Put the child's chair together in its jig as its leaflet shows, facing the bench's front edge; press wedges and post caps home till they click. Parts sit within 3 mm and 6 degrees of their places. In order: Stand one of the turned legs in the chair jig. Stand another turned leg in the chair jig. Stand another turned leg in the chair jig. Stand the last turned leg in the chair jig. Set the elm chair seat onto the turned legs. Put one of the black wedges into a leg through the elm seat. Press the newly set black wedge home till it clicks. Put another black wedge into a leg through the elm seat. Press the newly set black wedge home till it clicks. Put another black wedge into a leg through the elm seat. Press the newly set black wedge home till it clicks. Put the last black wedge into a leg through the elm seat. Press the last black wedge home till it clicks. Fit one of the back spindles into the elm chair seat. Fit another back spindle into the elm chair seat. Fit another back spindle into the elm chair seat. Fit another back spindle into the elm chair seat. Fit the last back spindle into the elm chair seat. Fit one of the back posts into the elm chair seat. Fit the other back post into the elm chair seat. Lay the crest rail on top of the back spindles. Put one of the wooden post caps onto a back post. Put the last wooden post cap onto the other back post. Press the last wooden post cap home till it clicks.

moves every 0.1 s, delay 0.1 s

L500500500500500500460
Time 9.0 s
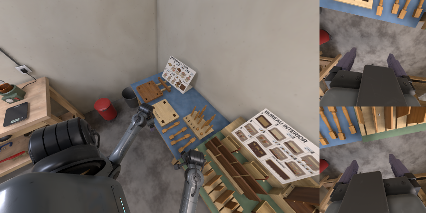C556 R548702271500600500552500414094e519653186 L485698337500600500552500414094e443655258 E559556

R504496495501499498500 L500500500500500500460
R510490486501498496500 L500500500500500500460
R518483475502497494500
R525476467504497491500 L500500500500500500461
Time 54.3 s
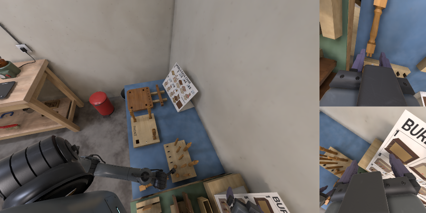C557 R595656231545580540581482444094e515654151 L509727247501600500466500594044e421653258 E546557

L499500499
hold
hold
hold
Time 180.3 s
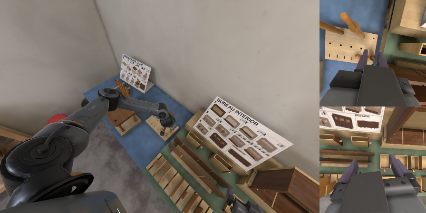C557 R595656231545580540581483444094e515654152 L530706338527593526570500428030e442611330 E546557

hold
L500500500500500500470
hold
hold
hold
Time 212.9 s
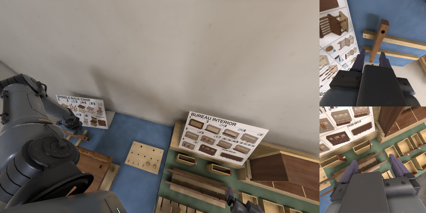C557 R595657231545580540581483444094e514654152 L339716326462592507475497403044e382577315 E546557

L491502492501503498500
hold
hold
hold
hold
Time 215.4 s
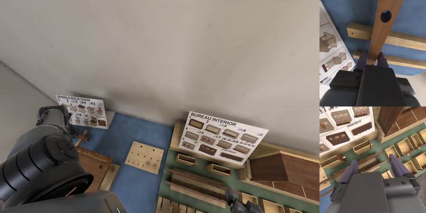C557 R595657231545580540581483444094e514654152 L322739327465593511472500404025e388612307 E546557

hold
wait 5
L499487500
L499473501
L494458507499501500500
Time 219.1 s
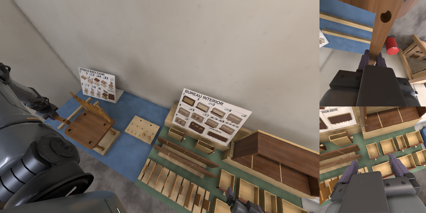C557 R595656231545580539581482444094e513654155 L317680341467594507466495406023e378553314 E546557

B486450520
B488457518
B490465515
B492474511
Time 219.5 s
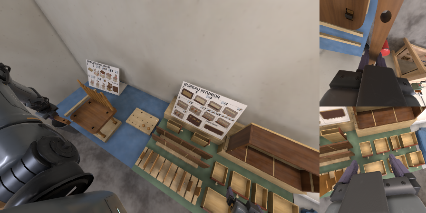C557 R595656231545580539581482444094e513654154 L317680341467594507466495406023e378553312 E546557

B495484506
B498493502
hold
hold
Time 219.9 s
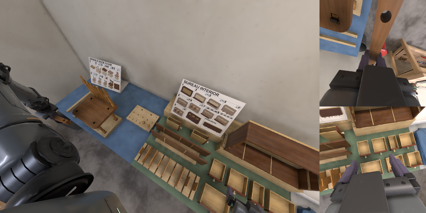C557 R595656231545580540581483444094e514654152 L317680341467594507466495406023e379553309 E546557

hold
hold
hold
hold
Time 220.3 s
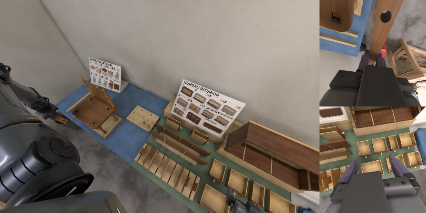C557 R595656231545580540581483444094e514654152 L317680341467594507466495406023e379553309 E546557

L505489506
L512478513500501500500
L520468520500502501500
L529464525499503501500
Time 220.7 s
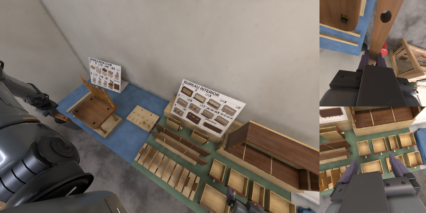C557 R595656231545580540581483444094e515654152 L320673345467594507465495407023e379549309 E546557

L537465529500503500500
L542469530500503500500
L546473529501503500500
L548475528501503500500
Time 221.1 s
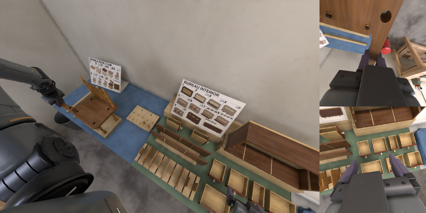C557 R595657231545580540581483444094e515654152 L337658357466594509460495408023e384537307 E546557

L549476527501503500500
L549475527501504500500
L548473526502504500500
L547471525502504500500
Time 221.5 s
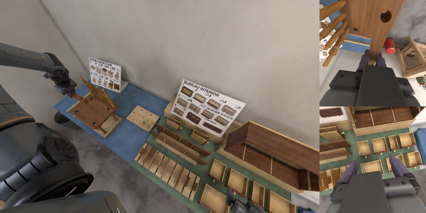C557 R595656231545580540581482444094e515654152 L359647369467593513455497411023e389529307 E546557

L543473522502504499500
L537476519501504499500
L528482514501503500500
L519487509
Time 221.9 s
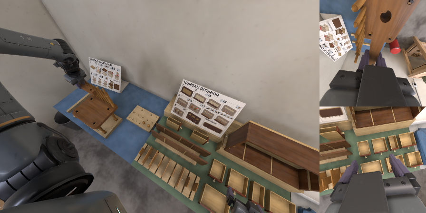C557 R595656231545580540581482444094e515654152 L377636378468593517450499413023e394524308 E546557

L512492506501501500500
L508495504
L504497502
hold
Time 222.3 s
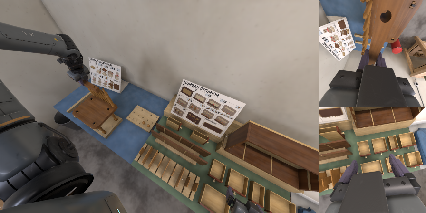C557 R595656231545580540581483444094e515654152 L382633381468593519449500414023e396523308 E546557

hold
hold
L500500500
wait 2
L506500510
L512500519500501500500
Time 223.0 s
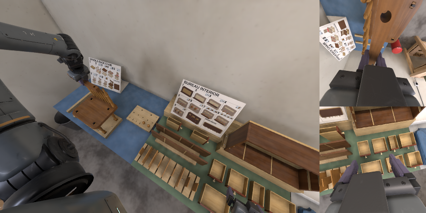C557 R595657231545580540581483444094e514654152 L382633381468593519449500414023e396523308 E546557

L513502519
L508503514e508506511
L504503507e505503506
Le502501502
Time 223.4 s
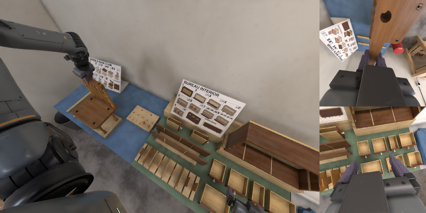C557 R595657231545580540581483444094e515654152 L386634388468593519448500414023e399526314 E546557

hold
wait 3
L500500500
L500502500
L500504500
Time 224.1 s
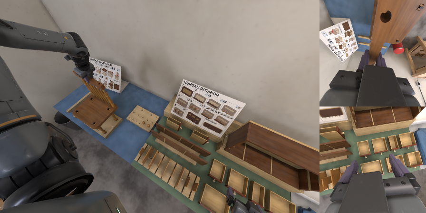C557 R595656231545580540581483444094e514654152 L387634388468593519448500414023e400526314 E546557

L500505500
L500505501
L500505501
L500505500
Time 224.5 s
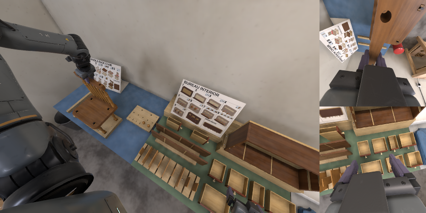C557 R595656231545580540581483444094e515654152 L387637388468593519448500414023e399528315 E546557

L500505500
L500505500
L500505500
L500505500
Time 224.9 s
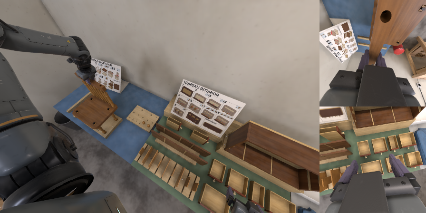C557 R595656231545580540581483444094e514654152 L387639389469593519448500414023e399529316 E546557

L500505500
L500505500
L500505500
L500505500
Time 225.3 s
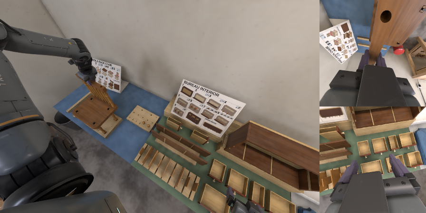C557 R595656231545580540581483444094e514654152 L387641388468593519448500414023e399531316 E546557

L500505500
L500505500
L500505500
L500505500
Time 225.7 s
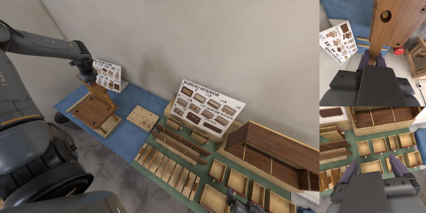C557 R595656231545580540581483444094e514654152 L387644388468593519448500414023e398532317 E546557

L500505500
L500505500
L500505500
L500504500
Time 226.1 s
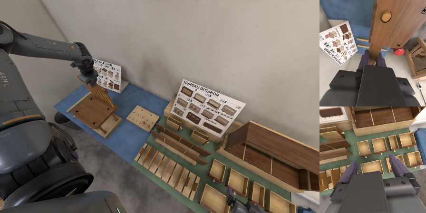C557 R595656231545580540581483444094e514654152 L387646388468593519448500414023e398534318 E546557

L500504500
L500504501
hold
hold
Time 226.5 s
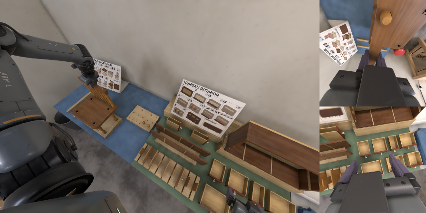C557 R595656231545580540581483444094e515654152 L387648389468593519448500414023e398535319 E546557

L500502499
hold
L500500500
hold
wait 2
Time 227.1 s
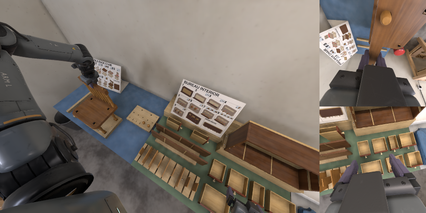C557 R595656231545580540581483444094e514654152 L387648389468593519448500414023e398535319 E546557

L500500500500500500520
hold
hold
hold
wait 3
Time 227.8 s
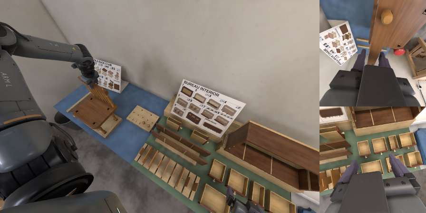C557 R595656231545580540581483444094e514654152 L387648389468593519448500414043e398535319 E546557

hold
L500487500
L502474498500499499500
L512467491501492496500
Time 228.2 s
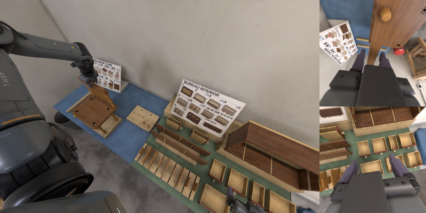C557 R595656231545580540581483444094e514654152 L387644389468593519449500414043e398534318 E546557

L524470480501484494500
L535481472502477491500
L542494468502473489500
L545500467502471489500e489501492
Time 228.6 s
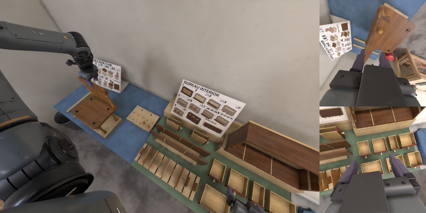C557 R595656231545580540581483444094e514654152 L399633379475596514474507404043e396526311 E546557

L545503467502471489500e489504494
L546510468502471488500e487510496
L547519470502471488500
L546530475502473489500
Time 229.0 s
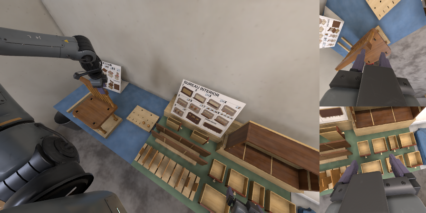C557 R595657231545580540581483444094e515654152 L419636365486599510519512402043e391528308 E546557

L543541481501476491500
L537550487501480492500
L532555493501485493500
L528558497501488495500
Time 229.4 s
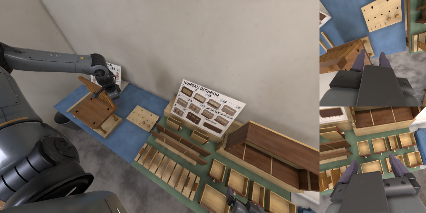C557 R595656231545580540581483444094e515654152 L436655358496600509551509415043e388544315 E546557

L525558499501489496500
L525559499502489496500
L525559499502489496500
L525559499501489495500
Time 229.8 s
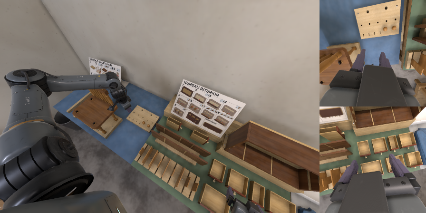C557 R595656231545580540581483444094e515654152 L448681357501600510566507425043e388576320 E546557

L525558500502490495500
L524558501502490496500
L524558500502489496500
L524556500502490496500
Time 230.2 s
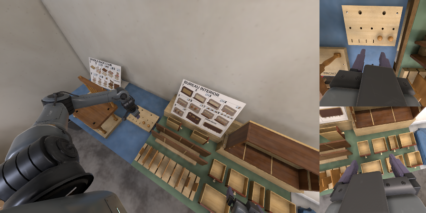C557 R595656231545580540581483444094e515654152 L459707357506599512578503437043e394604317 E546557

L521552501502491497500
L516539502502493497500
L510525501501496498500
L504511502501498499500
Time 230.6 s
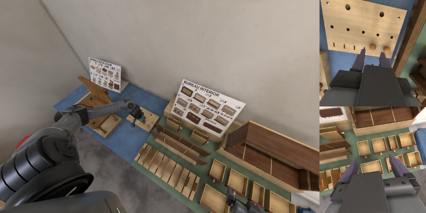C557 R595656231545580539581482444094e515654152 L467727357509599514585500448043e404622312 E546557

hold
hold
hold
hold
hold
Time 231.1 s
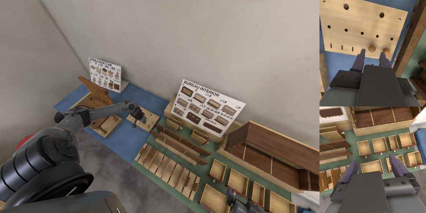C557 R595656231545580540581483444094e514654152 L468729357509598515586500449043e406624311 E546557

hold
L500508501
L500516503
L501521502
L502522503
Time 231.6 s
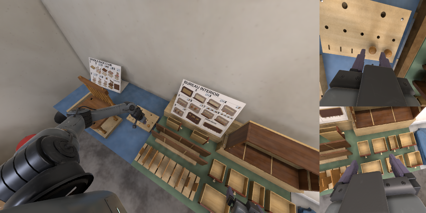C557 R595656231545580540581483444094e515654152 L467734358509598515586500449043e407625310 E546557

L501518503
L500513502
L500507501
hold
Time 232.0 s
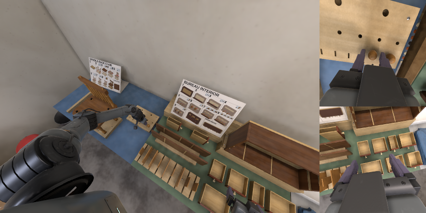C557 R595656231545580540581483444094e515654152 L468741359509598515586500449043e412629309 E546557

hold
L500500500500500500460
L500500500500500500460
L501500500500500500460
hold
L500500500500500500463
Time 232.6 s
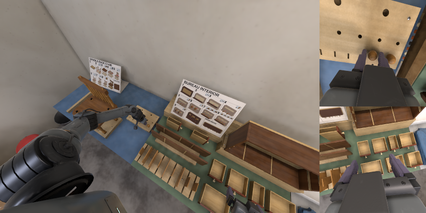C557 R595656231545580540581483444094e515654152 L468741359509598515586500449029e413629309 E546557

hold
hold
hold
L500486500
L499470500
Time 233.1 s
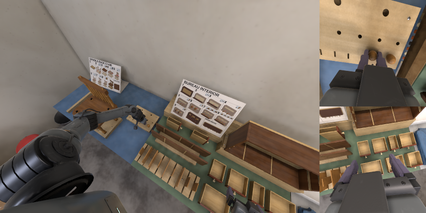C557 R595656231545580540581483444094e514654152 L468741358509598515586500449026e413629309 E546557

L493456502e476475510
L488447503
L483441504
L479441503
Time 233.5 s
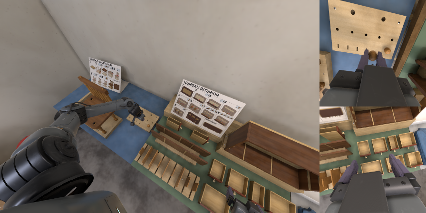C557 R595657231545580540581483444094e514654152 L465720359509598515586500449026e403619313 E546557

L478441504
L478441504
L478442504
L478444504
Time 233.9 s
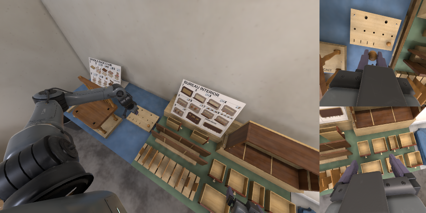C557 R595657231545580540581483444094e514654152 L455694361509598515586500449026e390599317 E546557

Re501500499 L480446504e497410511
L482447504e506406505
L480445504e508414494
L478443503e503426482
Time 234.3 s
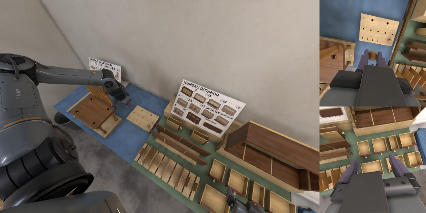C557 R595656231545580540581483444094e514654152 L446670362509598515586500449026e388562321 E546557

L476442505e500438475
L475442506e498448470
L470448510e497458470
L462457516e497470473
